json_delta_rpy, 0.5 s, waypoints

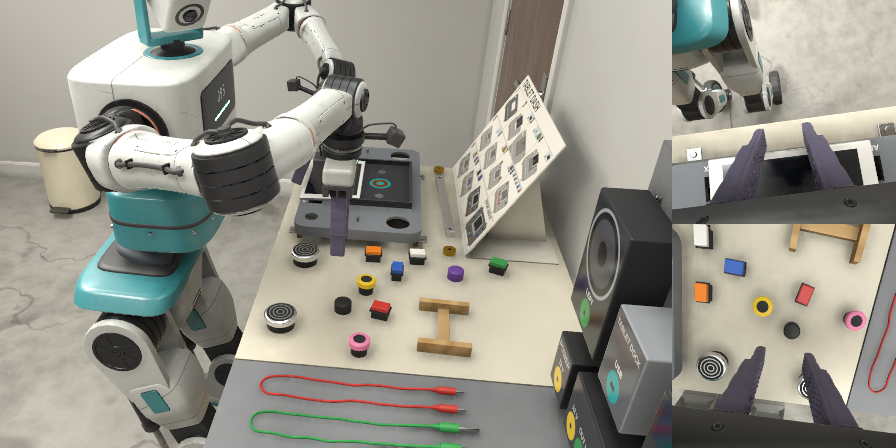R 380 -139 143, -1 0 -100, 0 -100 0, 46. L 247 254 68, -34 0 -94, -1 100 0, 45. Base. Camera 459 -1030 720, -8 85 -52, 99 11 2

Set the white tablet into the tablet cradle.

{"right": {"position": {"x": 0.3, "y": 0.2, "z": 0.2}, "rotation": {"roll": 0.0, "pitch": -0.1, "yaw": 0.0}}, "left": {"position": {"x": 33.2, "y": 1.8, "z": 0.5}, "rotation": {"roll": 0.0, "pitch": 0.1, "yaw": 0.0}}}
